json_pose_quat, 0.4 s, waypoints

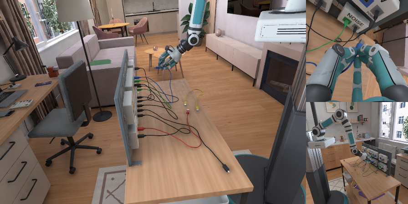R 677 -2 1030, 75 24 -62, 22 -97 -10, 9, tips 0 -12 146, 12 -4 145, 7 10 145, -7 12 146, -12 -5 146. Base. Camera 146 1029 1410, 45 -75 -48, -88 -47 -9
{"arm": {"position": [0.677, -0.002, 1.030], "rotation": [0.094, -0.897, -0.080, -0.424], "gripper": 0.009, "thumb": [0.000, -0.012, 0.146], "index": [0.012, -0.004, 0.145], "middle": [0.007, 0.010, 0.145], "ring": [-0.007, 0.012, 0.146], "little": [-0.012, -0.005, 0.146]}, "base": [0.000, 0.000, 0.000]}

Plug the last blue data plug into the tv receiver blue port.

{"arm": {"position": [0.727, 0.046, 1.031], "rotation": [0.122, -0.880, -0.170, -0.427], "gripper": 0.000, "thumb": [0.000, -0.011, 0.145], "index": [0.011, -0.004, 0.144], "middle": [0.006, 0.008, 0.144], "ring": [-0.006, 0.009, 0.145], "little": [-0.010, -0.003, 0.144]}}
